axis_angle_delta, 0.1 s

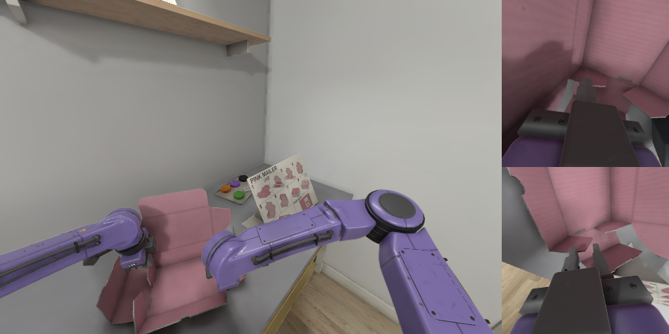R 457 -43 910, 46 1 -89, 89 2 46, 29. L 571 187 887, 27 1 -96, -96 -5 -27, 0. Base. Camera 137 -27 1388, 87 -26 -42, -29 -96 0

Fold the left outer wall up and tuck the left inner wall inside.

right position: 1.9 0.2 -0.5; rotation: -0.02 1.00 -0.01 7.3
left position: 0.2 0.1 -0.4; rotation: 0.53 0.84 0.07 0.2
base: 0.0 0.0 0.0
